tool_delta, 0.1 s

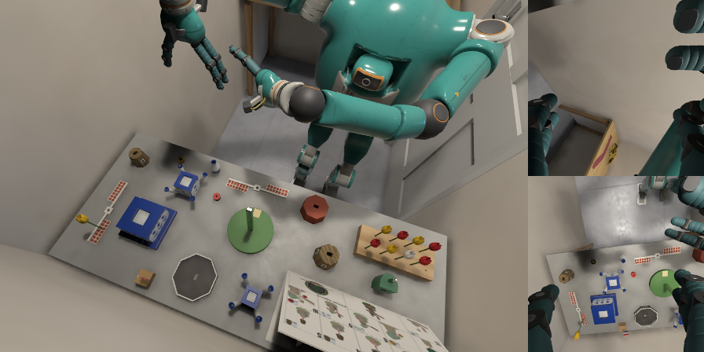R -152 432 499, 0 100 0, 92 0 -40, 126, tips 0 -75 146, 12 74 147, -12 74 147. L -38 483 530, -58 40 71, -29 -92 28, 126, tips 0 75 145, 12 -74 147, -12 -74 147. Base. Camera 832, 3 89 46, 100 -3 0

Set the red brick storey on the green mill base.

R500500500500500500500 L501501500500500500500 B520470537
